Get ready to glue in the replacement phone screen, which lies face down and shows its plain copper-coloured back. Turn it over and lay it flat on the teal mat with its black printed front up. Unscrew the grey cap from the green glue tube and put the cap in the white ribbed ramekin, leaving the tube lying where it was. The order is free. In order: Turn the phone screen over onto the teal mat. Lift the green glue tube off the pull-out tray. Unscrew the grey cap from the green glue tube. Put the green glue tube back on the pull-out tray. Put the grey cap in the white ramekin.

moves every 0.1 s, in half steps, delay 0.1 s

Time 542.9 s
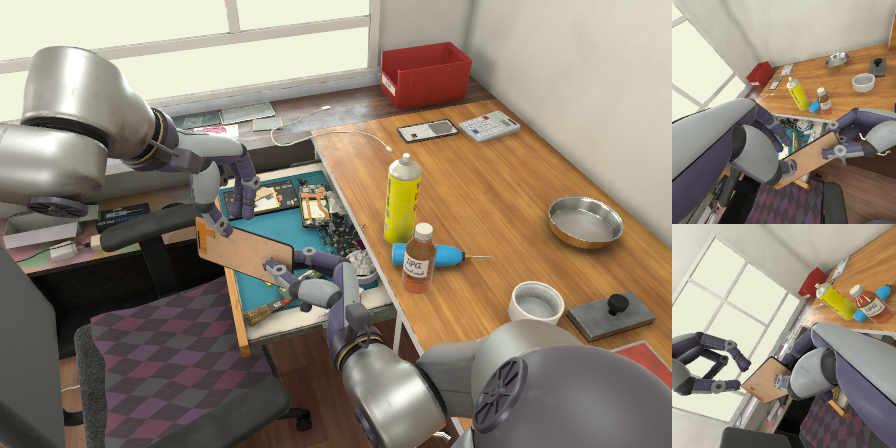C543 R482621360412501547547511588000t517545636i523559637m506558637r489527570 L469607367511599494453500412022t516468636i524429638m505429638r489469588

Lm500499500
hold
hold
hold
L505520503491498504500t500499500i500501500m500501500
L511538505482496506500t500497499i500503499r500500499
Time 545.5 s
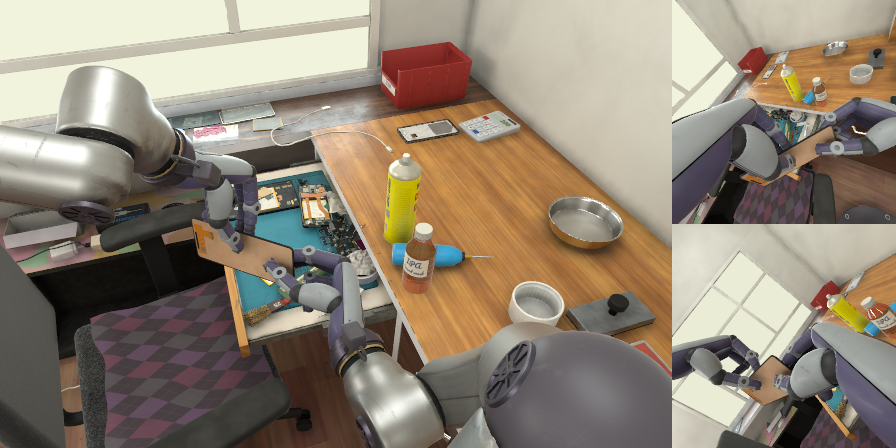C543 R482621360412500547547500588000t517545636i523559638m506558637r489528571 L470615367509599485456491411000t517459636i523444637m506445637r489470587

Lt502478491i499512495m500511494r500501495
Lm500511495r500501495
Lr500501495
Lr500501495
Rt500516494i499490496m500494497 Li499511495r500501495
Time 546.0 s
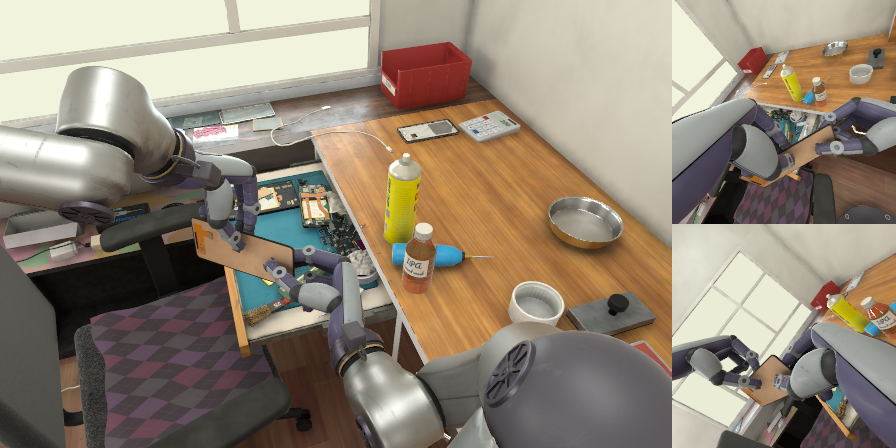C543 R482621360412500547547500588000t517545636i523559638m506557637r489528571 L470615367509599485456491411000t517459636i523445637m506446637r489472578

Rt500505498i500497499m500498499 Lr500500495
Rt500499500i500501500m500501500
Rt500499500i500501500m500501500
Rt500498500i500501500m500502500
Rt500498500i500502500m500502500
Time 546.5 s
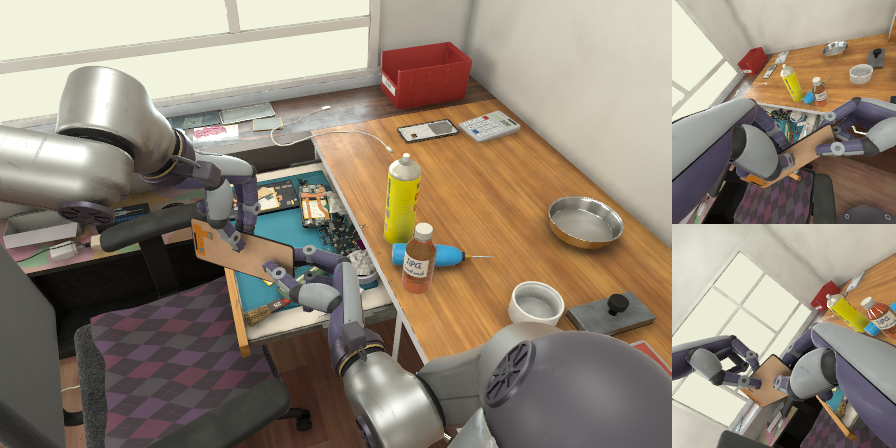C543 R482621360412500547547500588000t518544636i523561638m506559638r489528571 L470615367509599485456491411000t517459636i523445637m506446637r489472572

Rt500494500i501505500m500507500r500500503
Rt499489500i501512499m500512500r500501509
Rt499487500i501512499m500513500r500501512
Ri501508500r500502511
Rr500502508
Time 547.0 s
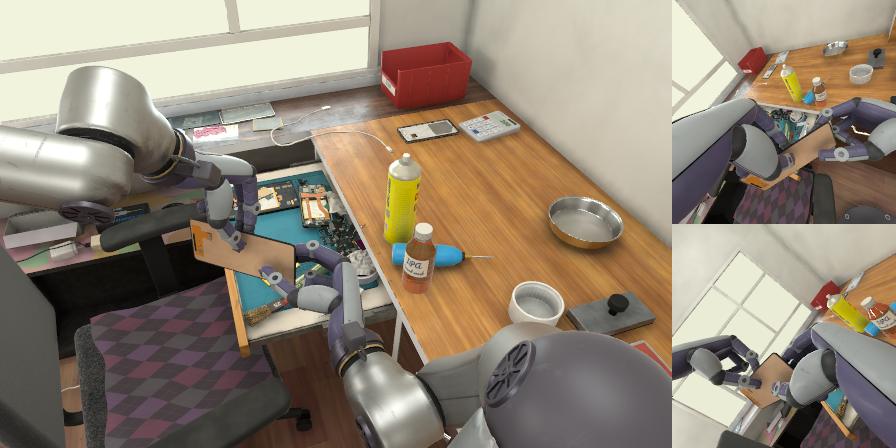C543 R482621360412500547547500588022t517533636i524572637m505571638r489529579 L470615367509599485456491411000t517459636i523445637m506446637r489472572

Rr500501505
Rr500501503
hold
Rr500500501
R504500498r500500501
R510500495 L498502503
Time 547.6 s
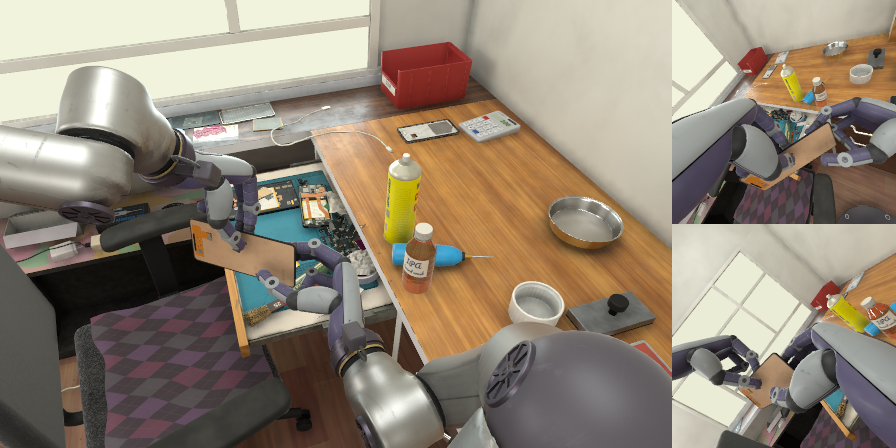C543 R482621360412500547547500588030t516528636i525575638m506575638r489531588 L470615367509599485456491411000t517459636i523445637m505446637r489472572

R522500488 L486514527501494506500
R532500482 L473528554501484513500
R544500478 L477544575503476518500t502477490m500509495r500500499
R549500474i500499500 L485556588504470524500
R548500476 L494564593507468526500
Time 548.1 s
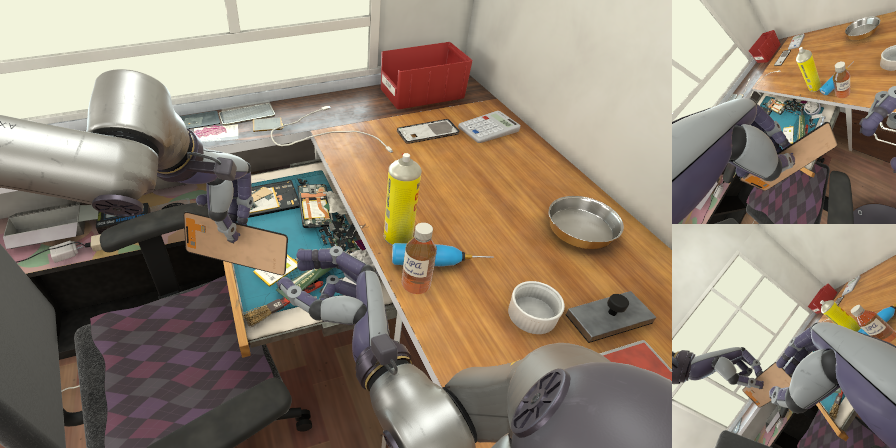C543 R491621356412500547547500588030t516528636i525576638m505575638r489531588 L466623380500599487469488406000t517458636i523445637m506446637r489472571

R543500477 L498568598511466524500
R532500482 L499572600515464521500
R521500489 L498572602520466522500
L498568602523468519500
L499568600527468514500
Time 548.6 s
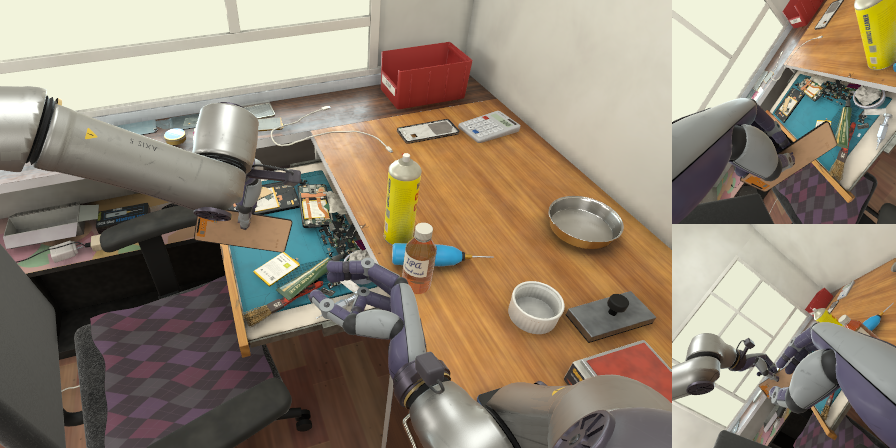C543 R499621351412499547547500588030t516528636i525575638m505575638r489531588 L464644410480598497506498400000t517458635i523445637m505446637r489472571

L498570602530470512500
L499568600533472511500
L499568600538474507500
L497570599541476502500
L495572598545476500500
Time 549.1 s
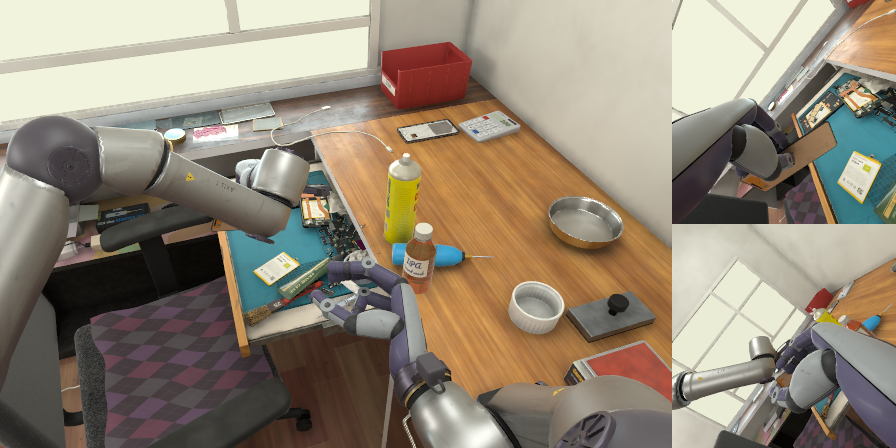C543 R499621351412499547547500588030t516528636i525575638m505575638r489531588 L462661436471594517529525408000t517458635i523445637m505446637r489472571

L495572596549478497500
L494574586551484494500
L494574570547488492500
L495576549538492493500
L496568528526496495500
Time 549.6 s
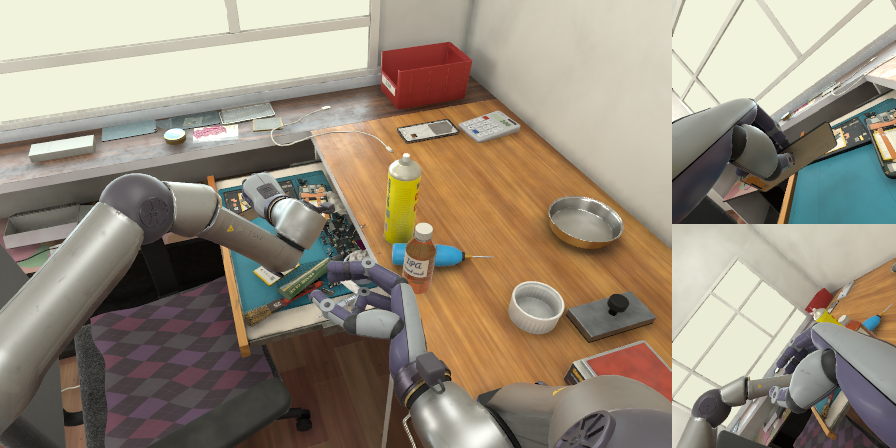C543 R499621351412499547547500588030t516528636i525575638m505575638r489531588 L460680460469582548545557431000t517458635i523445637m505446637r489472571

L499540513514498497500
L500514504506500499500
L502500501
hold
L500504500t501480492i499509497m500508496
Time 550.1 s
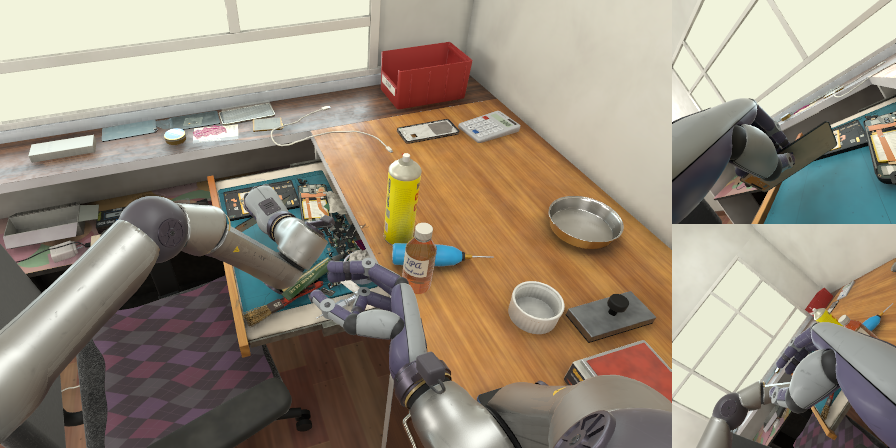C543 R499621351412499547547500588030t516528636i525575638m506575638r489531588 L460687463470578555547562437000t517458635i523445637m506446637r489472571

L499518502499502502500t501484494i499507498m500506497
L499534502498504503500t500487496i500506498m500504498
L499536502t500489496i500505498m500503498
L500528500t500491497
L503518495t500492497m500502499
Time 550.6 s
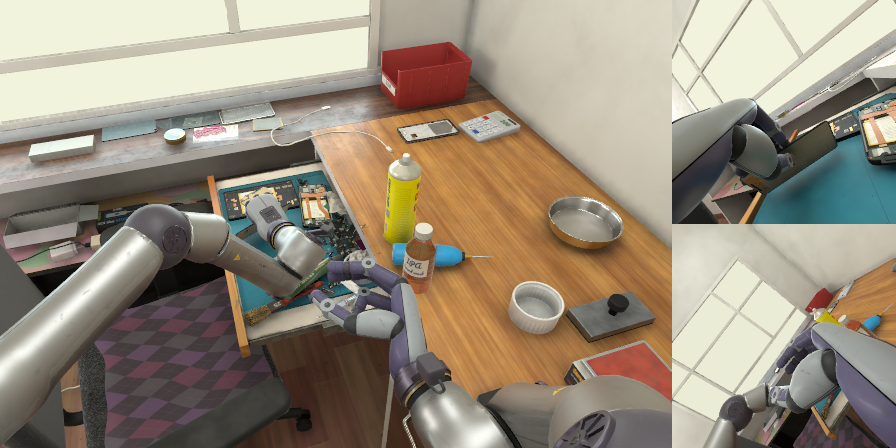C543 R499621351412499547547500588030t516528636i525575638m505575638r489531588 L460694463470578555545562436000t517458636i523443638m505445637r489472571

L508512491t499493498
L513512487i500504498
L513514487t500493498m500502499
L510516487t500493498i500503499
L509518489t500495498i500502499m500501499
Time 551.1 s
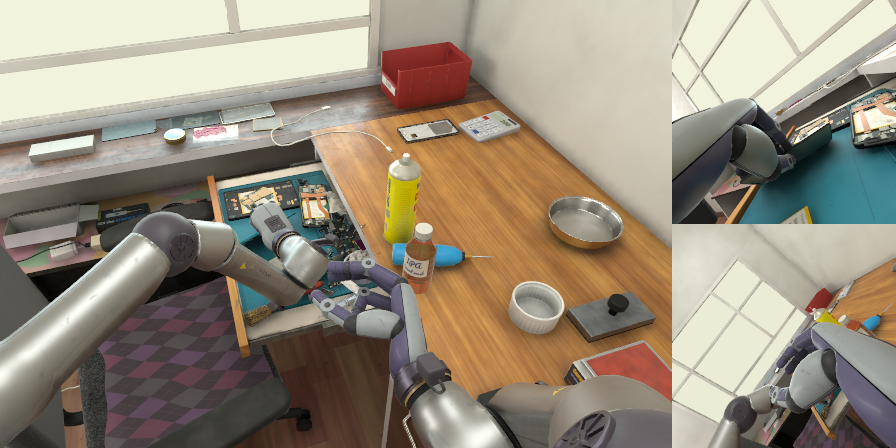C543 R499621351412499547547500588030t516528636i525575638m506575638r489531588 L463698460470578555544563436000t517459636i523444637m506445638r489472571

L508518491t500498500i500501500m500501500
L507514493t500500499i500499500m500499500
L506510494t500500499
L505510496t500500499i500498500m500498500
Lt500501500i500498500m500498500
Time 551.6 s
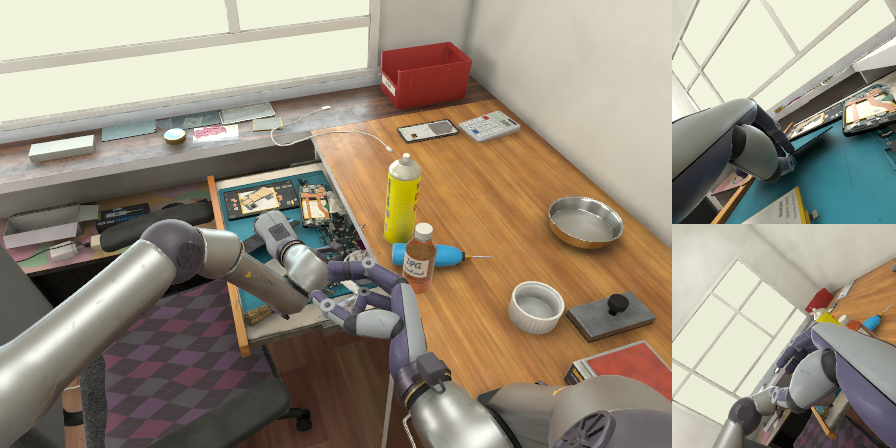C543 R499621351412499547547500588030t516528636i525575638m505575638r489531588 L464702458470578555544563436005t517463636i523442638m506442638r489472571

L501504498t500503500i501493500m500494500r500500503
Lt500504500i501491499m500490499r500499509
L500500500i501493500m500491500r500499512
Lt500505501i500497500m500496500r500498511
L504500498r500498508
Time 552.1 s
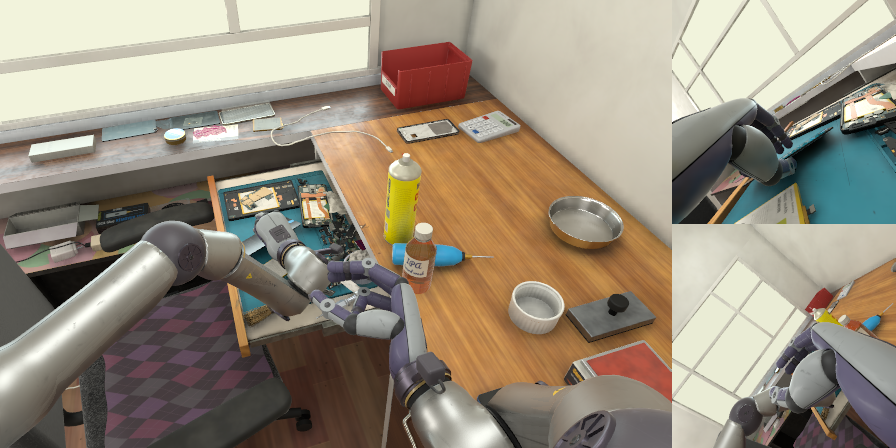C543 R499621351412499547547500588030t516528636i525575638m506575638r489531588 L464702458470578555545563436017t517466636i524433638m505432638r489471582

L506500494t500504501m500501500r500499505
L507502493t500504501r500499503
L508502491
L508502491t500505501
L508502491r500500501
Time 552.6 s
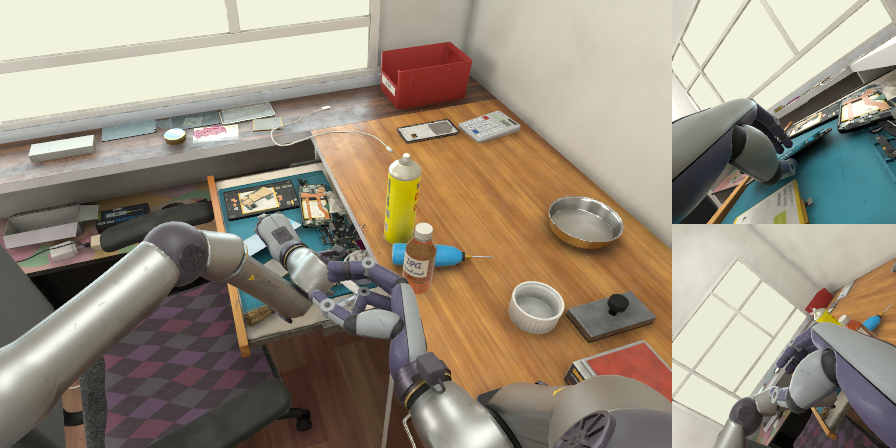C543 R499621351412499547547500588030t516528636i525575638m506575638r489531588 L466702456470578555544563436017t517466636i524433638m506433638r489469588

L506500490
L506498490
L507494493t499506501
L509488494t499505501
L508480491
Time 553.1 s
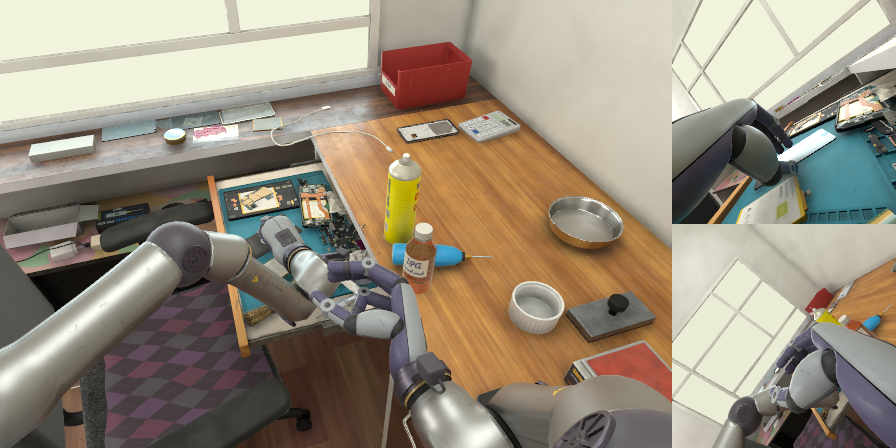C543 R499621351412499547547500588030t516528636i525575638m506575638r489531588 L468701454470578555544562436021t516470637i524433638m505433638r489469588

L507470493498500499500t500501500i500498500m500498500
L508456495494496494500t500497499
L509446496487490490500t500498499i500495500m500495500
L511448493476484482500
L514458492466480474500t500501500i500496500m500496500
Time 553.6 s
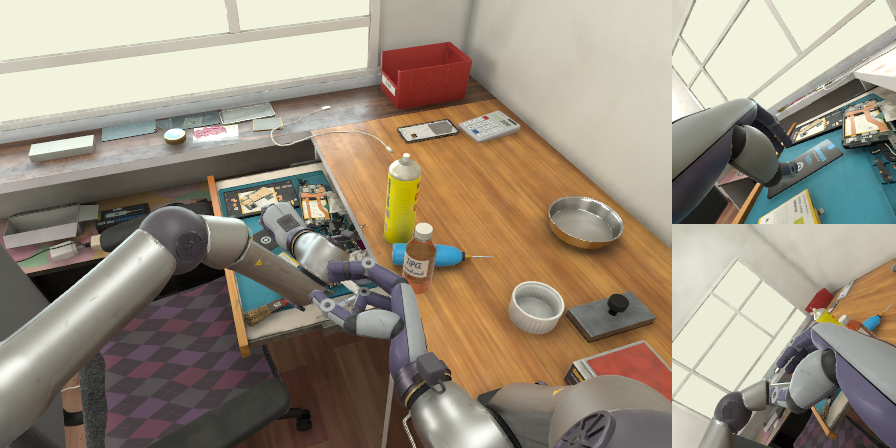C543 R499621351412499547547500588030t516528636i525575638m505575638r489531588 L470691452472583548551555434024t516470637i524429638m506429638r489469588

L521468485456484468500t500503500i500496500m500496500
L529480476450490467500
L546486468455498467500t500504500i500496500m500496500
L562494461460506466500
L564498458469508471500t500505500i500495500m500495500
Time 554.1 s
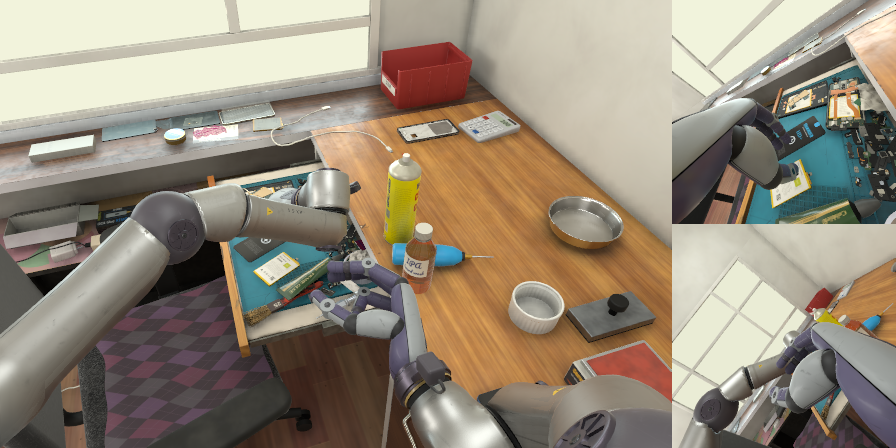C543 R499621351412499547547500588030t516528636i525575638m505575638r489531588 L481685444497600508567508426033t516473637i525423638m506423638r489469588

L564506458477508476500t500503500i500498500m500498500
L552518466485506483500t500506500i501494500m500494500
L533524478490504489500
L516518489
Li500499500m500499500
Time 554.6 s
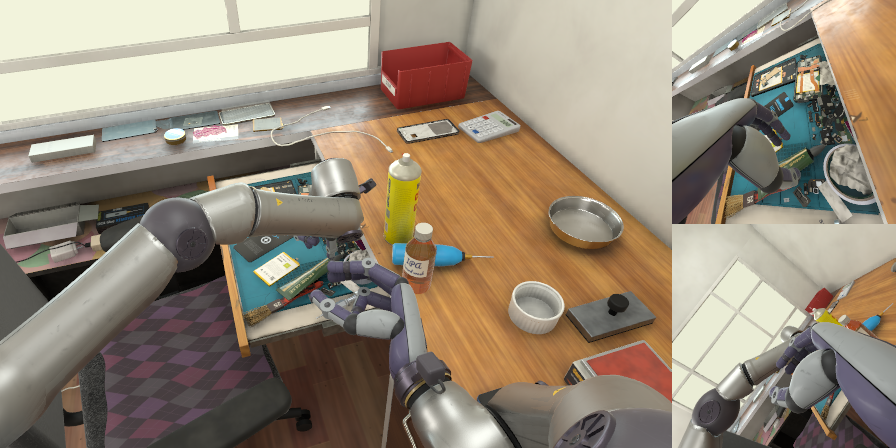C543 R499621351412499547547500588030t516528636i525575638m506575638r489531588 L495688434514599491562484423047t516480637i525416638m505416638r489469588

hold
hold
hold
L501530503
L500558504500502500500t501495500i500502500m500502500r500500499
L500562504t501499500i500501500m500501500r500500499
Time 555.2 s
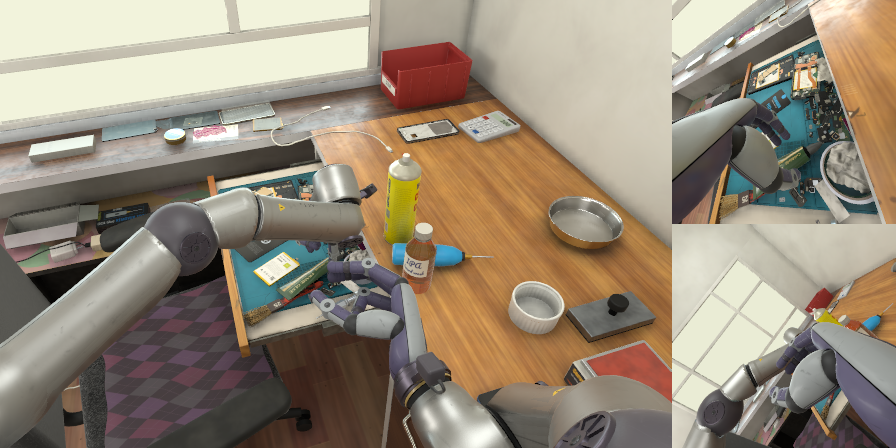C543 R499621351412499547547500588030t516528636i525575638m505575638r489531588 L495693434514599491562484423048t516481637i525416638m506416638r489469588

L501546503t501494500i500503500m500503500
L502536501502500501500t500502500i500500501m500500501r500500501
L500524500i500499500m500499500r500500501
L500514500i500499500m500499500
hold
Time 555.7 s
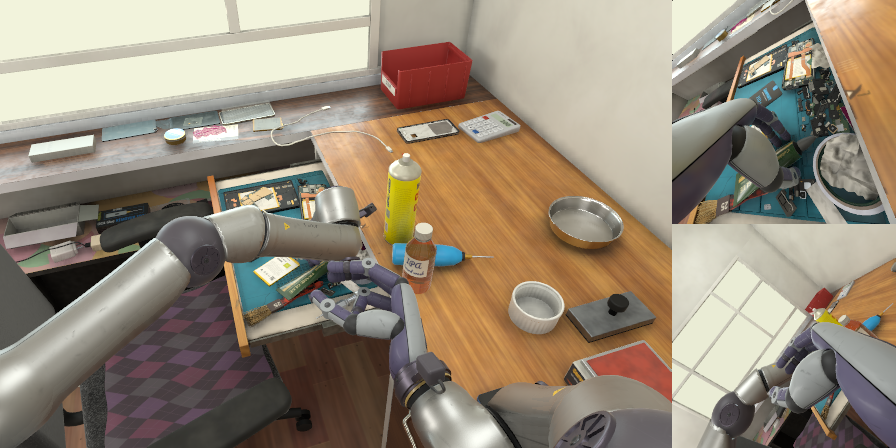C543 R499621351412499547547500588030t516528636i525575638m506575638r489531588 L495703435513599492561485422045t516480637i525417638m506419637r489469588

hold
Lt500497500i500503500m500501501
Lt500492500i499509500m500507501
Lt500488500i499512500m500510501
Lt500489500i499512500m500511500
Lt500490500i499506500m500510500
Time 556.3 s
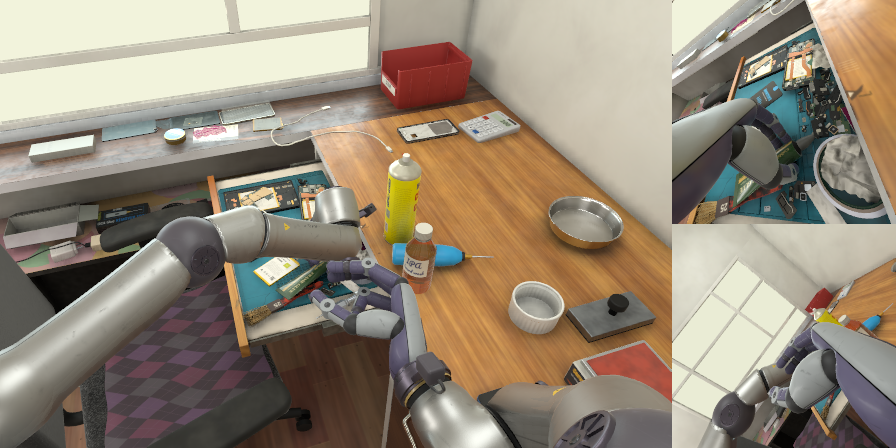C543 R499621351412499547547500588030t516528636i525575638m506575638r489531588 L495703435513599492561486422029t516472637i524427638m505425638r489469588

Lt501495498i500503498m500503498r500500498
Lt501486496i500507497m500506497r500501495
Lt502480493i499510496m500509495
Lr500501495
Lt502480494i499512497m500511496r500501495
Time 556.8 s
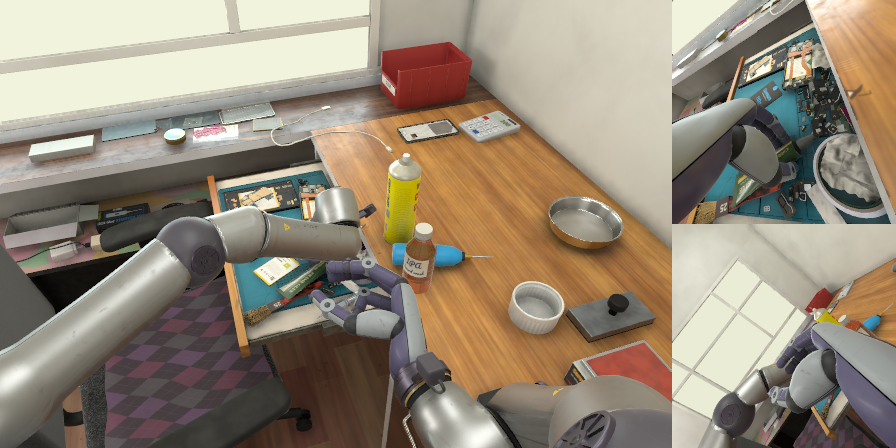C543 R499621351412499547547500588030t516528636i525575638m505575638r489531588 L495703435513599492561486422027t517470636i524427638m506426637r489470583

Lr500501495
Lr500501495
Lr500501495
R500502500499498502500 Lt502477493i499514496m500513496r500501495
R493504503489490517500 L500498496t503471490i499517495m500516494r500500495
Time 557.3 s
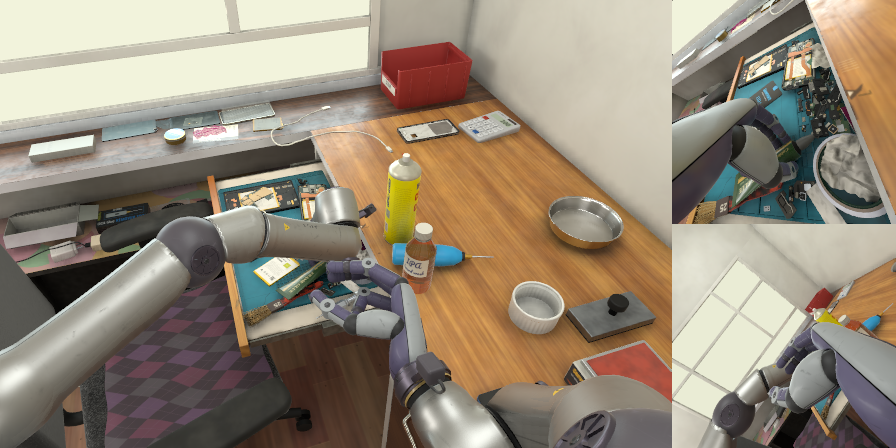C543 R499621351412499547547500588030t516528636i525575638m505575638r489531588 L495703435513599492561486422027t517470636i524427638m505426637r489472576

R484504507479482534500 L500492496t503470489r500500495
R479504508472476541500 L501482498t503469489
R480504509467474545500 L500470500
R481506512461474547500 L497446493497504501500
R479504511460474546500 L494422482495512504500
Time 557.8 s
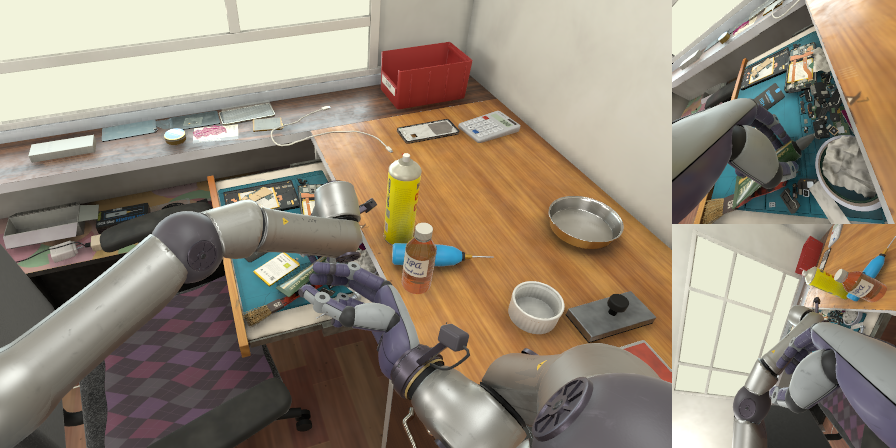C543 R495622352408477532522535591030t516528636i525575638m506575638r489531588 L495698434513599491561485422026t517470636i524428638m505427638r489472571

R482502510457474546500 L490410468493522507500
R484502511454472544500 L482410453490532508500
R484502511452472543500 L470410442489538510500
R484502511450474539500 L464412433489542510500
R485500512448474538500 L459412430490544508500
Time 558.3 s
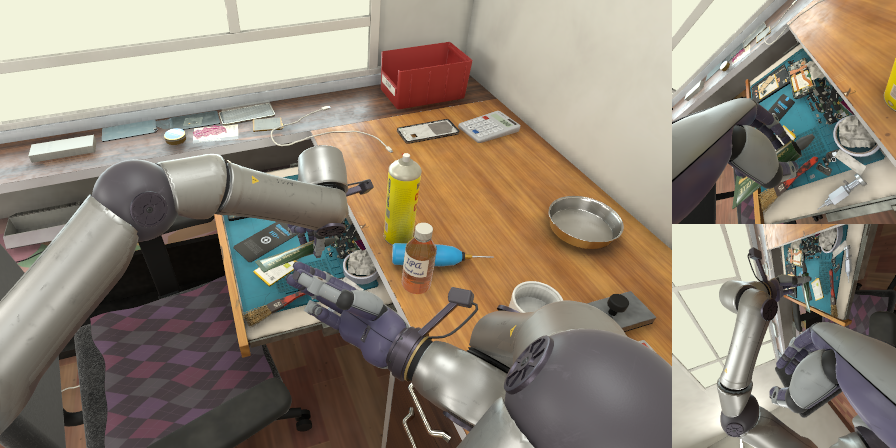C543 R490621355418449525474573563030t516528636i525575638m505575638r489531588 L488672420501598481535482408026t517470636i524428638m505427638r489472570

R485500512444474536500 L456414430492544505500
R486500510444474533500 L453416428496544502500
R486500510443476531500 L451416427499542502500
R486502510441476527500 L449418426501542498500
R486502510439476526500 L449418423505542496500
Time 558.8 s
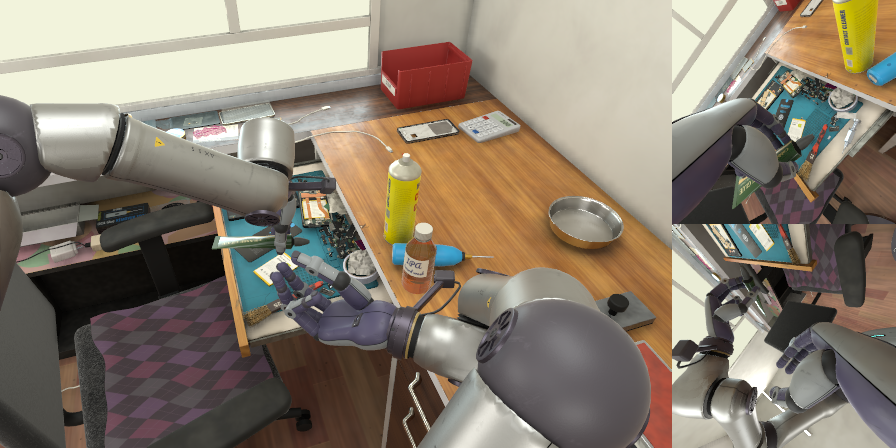C543 R487621358427441535443581516030t516528636i525575638m506575638r489531588 L476651402491598481500481402026t517470636i524428638m505427638r489472570

R486500510439476526500 L447420422507538493500
R488502509439476523500 L447420422508536491500
R488502509436476519500 L451426424511534490500
R489500507437478517500 L456434428512532489500
R489500507437478515500 L466444434512526489500
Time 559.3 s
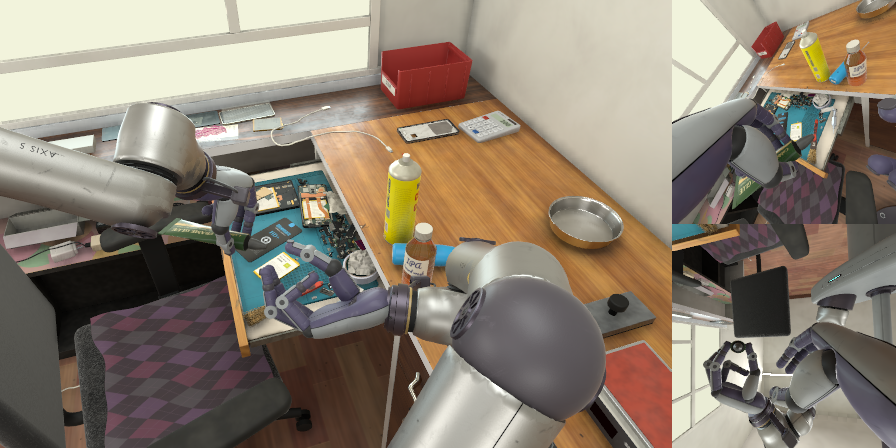C543 R483622362428454553431555453030t516528636i525575638m505575638r489531588 L461628380496600496462494408026t517470636i524428638m505427638r489472570

R487502506438478513500 L480458445508520491500
R488500504439478511500 L491476466503512495500
R491500504441480511500
R491500504445480508500 L502498501
R491498504448482508500
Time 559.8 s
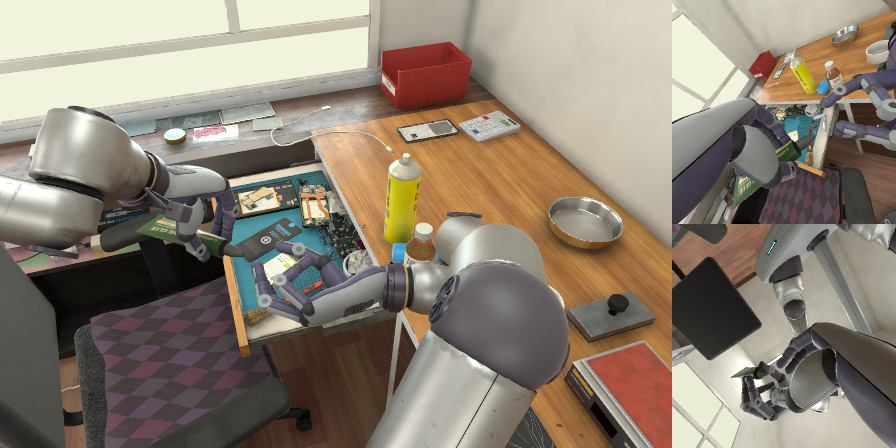C543 R480623363420479556441511420030t516528636i525575638m505575638r489531588 L459622372500600500453500412026t517470636i524428638m506427638r489472570

R492496502449482506500
R492496502452482505500
R492496502457484504500 L500500500t502470489i499518494
R494498501460486503500
R497498501476492501500
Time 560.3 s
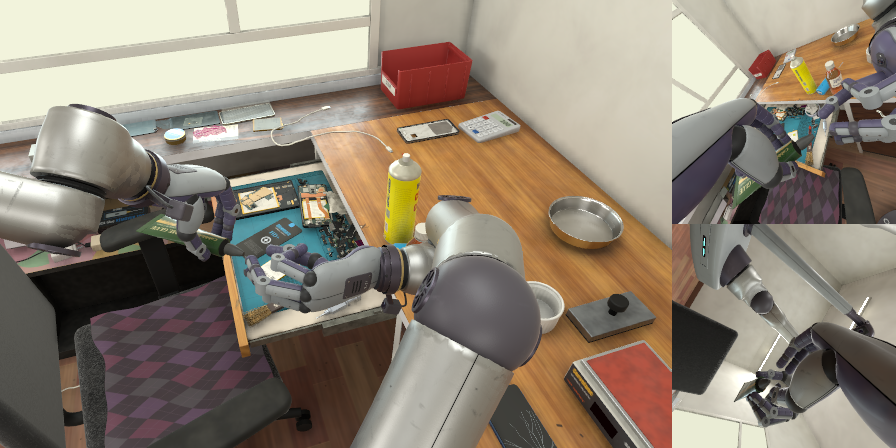C543 R477623363412499548454472415030t516528636i525575638m505575638r489531588 L459622372500600500453500412026t517470636i524428638m505427638r489472570

R499500502492496502500
R500500500
hold
Rt500502500i500497500m500498500 L502498497
Ri500498500m500499500 L516494489502500501500
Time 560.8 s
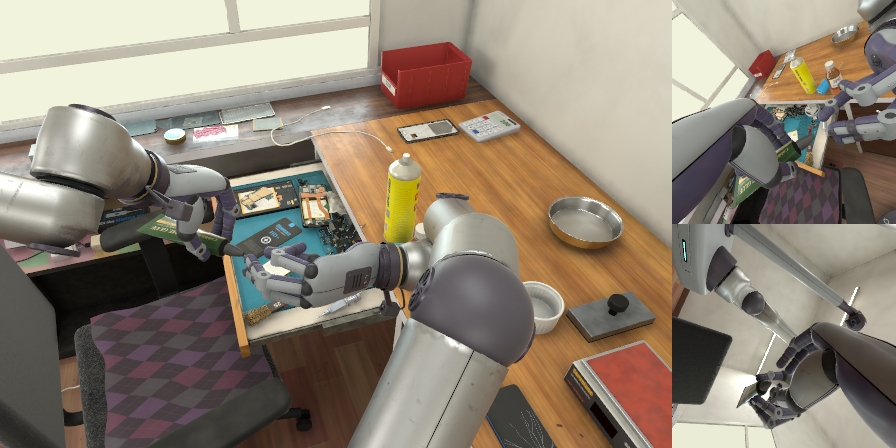C543 R477623363411500546456469416030t516528636i525575638m506575638r489531588 L459622372500600499453500412026t517470636i524428638m506427638r489472570

Rt501512497i499493498m500494498r500499497 L531490481502500504500
Rt500503500i500498500m500497500r500501500 L535492477
Rt501507499i500495499m500496499r500500499 L534494479501502503500
Rt500496502i500501501m500501501r500500502 L528496485
Rt500503499i500498499m500498499r500499500 L521500489500500500500
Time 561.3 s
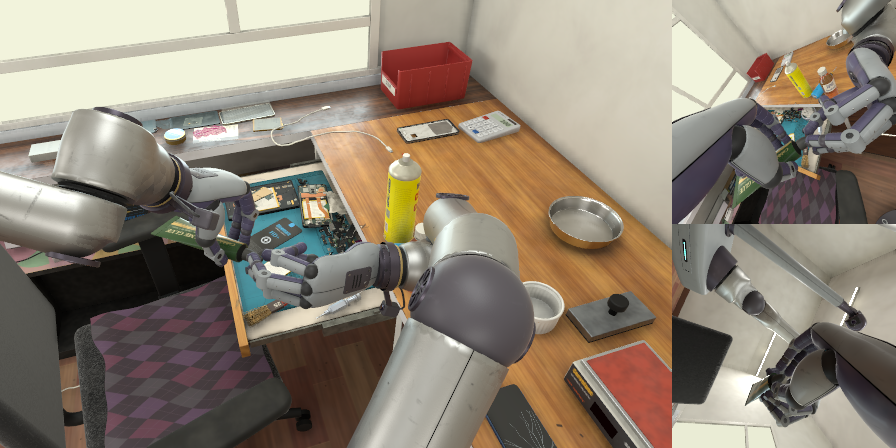C543 R477623363411500546456469416017t517536636i524569637m505570637r489531587 L466620367498600501453500412026t517470636i524428638m506427638r489472570

Rt499496501i500502501m500501501r500500501 L511500493
hold
hold
hold
Rt500502500i500496500m500498500
Rt500505500i499494500m500495500
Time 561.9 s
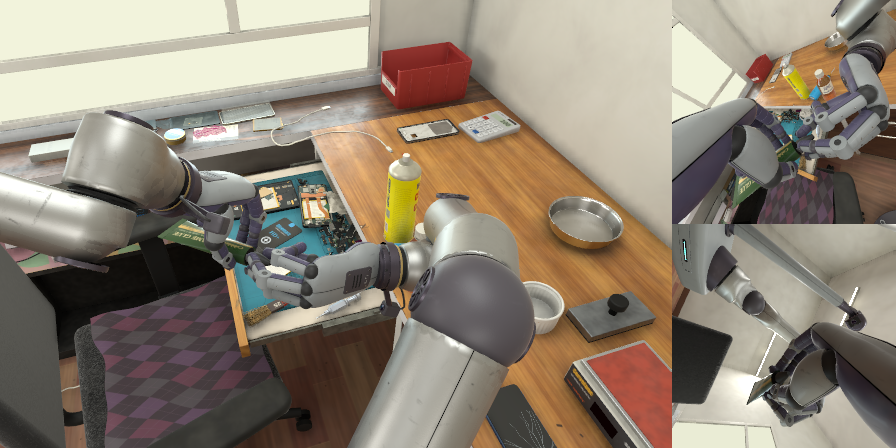C543 R477623363411500546456469416021t516533637i524570638m505570638r489531588 L469620366498600501453500412026t517470636i524428638m506427638r489472570

Ri499494500
Rt500504500i499494499m500498500
Rt500504500i500499499m500501500
Rt500504500
Rt500504500
Rt500503499i500497499m500497499
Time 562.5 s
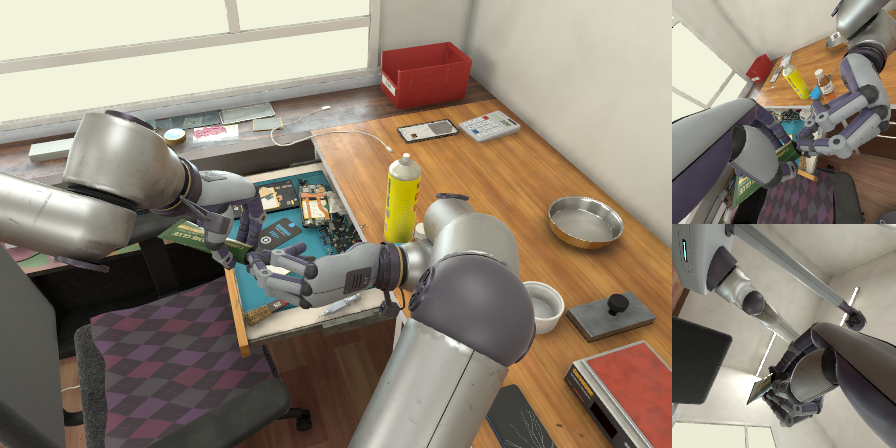C543 R477623363411500546456469416011t516540637i524567638m506568638r489531588 L469620366498600501453500412026t517470636i524428638m506427638r489472570

Rt501511496i499492498m500492497r500499496
Rt502519493i499487496m500488495r500498495
Rt502521492i499487496m500488495r500498495
Rt502520492r500499495
Rr500499495
Rr500499495
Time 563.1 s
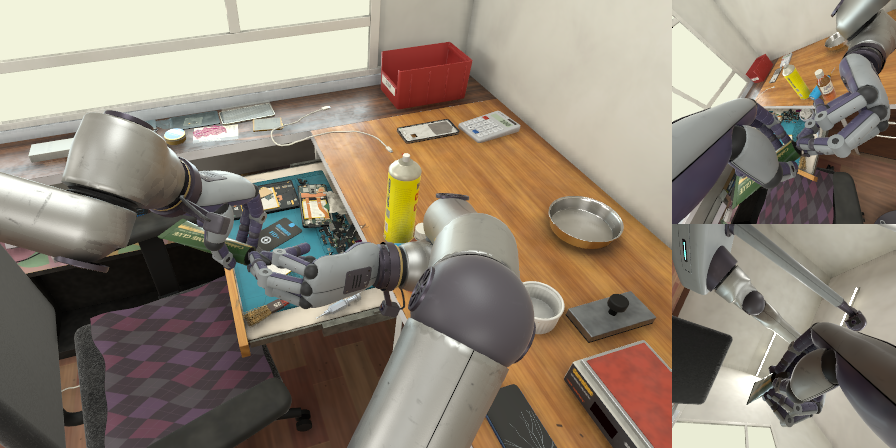C543 R477623363411500546456469416007t517542636i524565638m505566637r489529582 L469620366498600501453500412026t517470636i524428638m506427638r489472570

Ri499487495r500499495
R500500500504502498500r500499495
R501500503525502487500t501519492r500499495
R501498503549500474500
R501498503568500462500t501521492m500489495r500500497 Lt501470489
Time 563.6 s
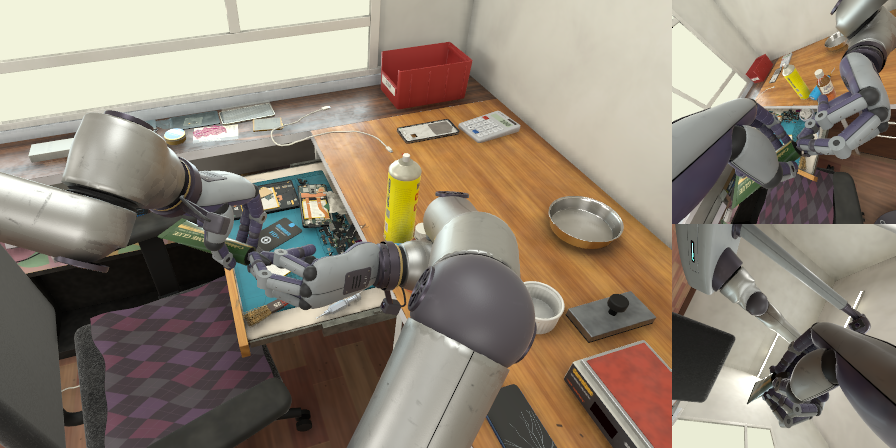C543 R477623363412499547454483413007t518542636i524565638m506566638r489527574 L469620366498600501453500412026t517470636i524428638m506427638r489472570

R502498501585500454500t500524490i499485494m500487494r500501497
R500496500592500451500t500526489i499484494m500486493
R500496500593502449500t499527487i499483493m500485492
R502496501593502449500
R501494498594502448500
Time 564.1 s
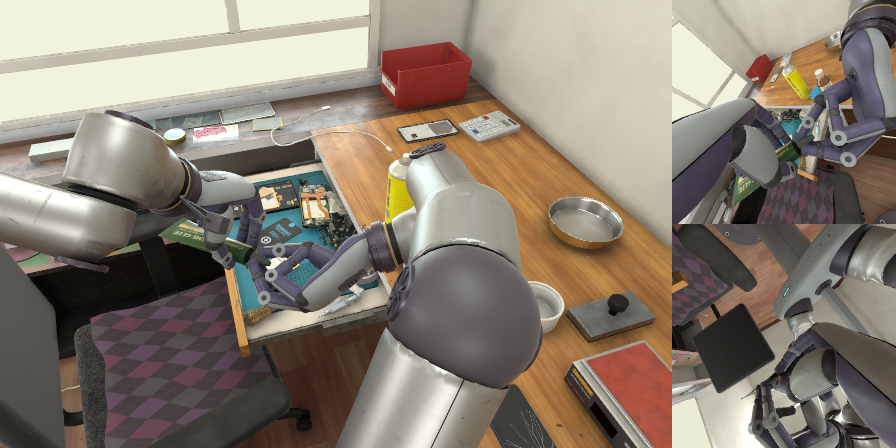C543 R477622364412499547462561430005t519543636i524563637m505565637r489528570 L469620366498600501453500412026t516470636i524428638m506426638r489472570

R501496498593502449500
R501496498590502450500
R500498500583502453500
R499498497576502458500t498526488i499485494
R501500498568502462500
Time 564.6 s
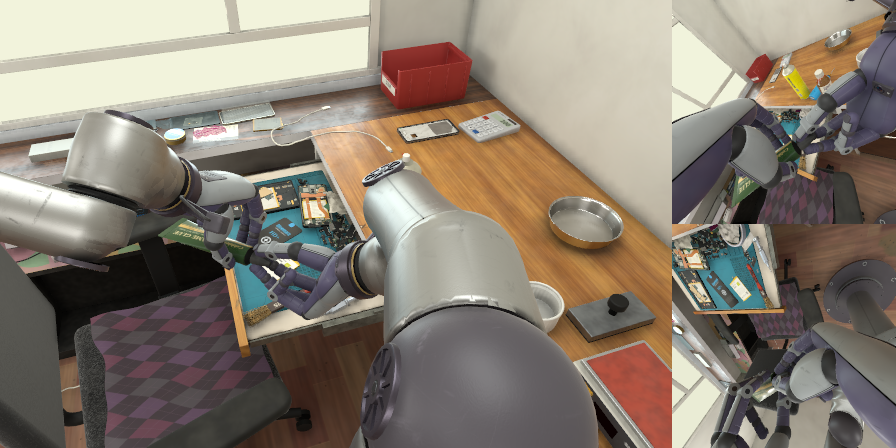C543 R477621363411499546502600507004t519543636i523563637m505565637r489528570 L469620366498600501453500412026t516470636i524428638m506426638r489472570

R501500498554502470500
R501500498546500475500
R500500500544500475500
R500502500546500475500
R499502497545500476500t497526488
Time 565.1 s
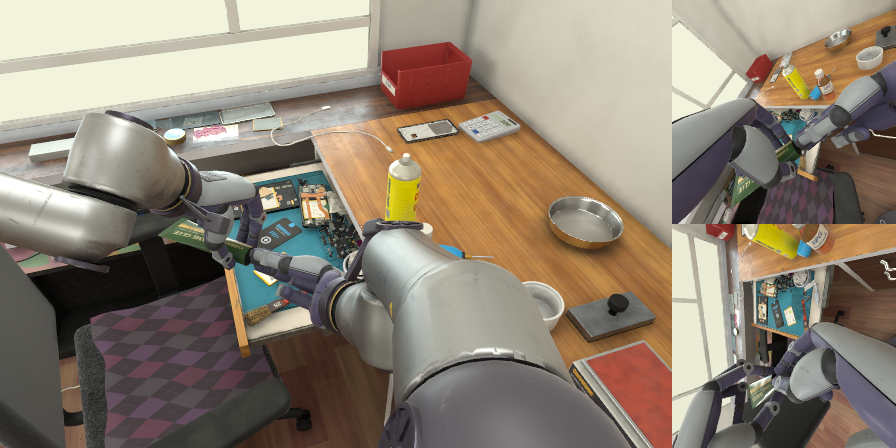C543 R477621363411500546528578555004t519543636i523563637m506565637r489528570 L469620366498600501453500412026t516470636i524428638m505426638r489472570

R501502498545500476500
R500500500545500476500
R500500500548500476500
R500502500556498471500
R502502501565500468500
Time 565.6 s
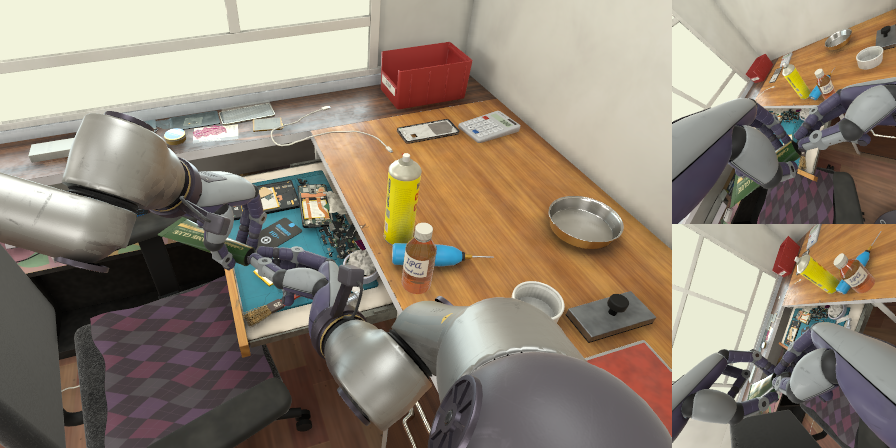C543 R477621362411500546543540581004t518543636i523562637m506566637r489528570 L468621366498600501453500412026t516470636i524428638m505426638r489472570

R500502500573500463500
R502502501585500459500
R502502501592500454500
R502504501596500452500t496527487
R500504500595498453500
